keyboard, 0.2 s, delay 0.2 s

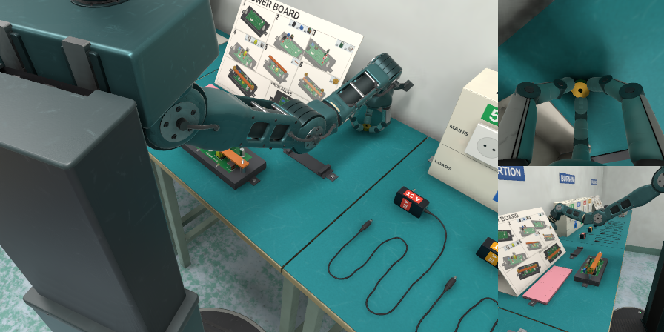R 318 737 891, 1 100 7, -28 6 -96, 20, tips 0 -19 151, 16 9 151, -16 9 151. Base. Camera 754, -1 71 71, 100 2 0

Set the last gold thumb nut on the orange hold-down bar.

> x15 thumb 0 -3 1 index 3 2 2 middle -3 1 2
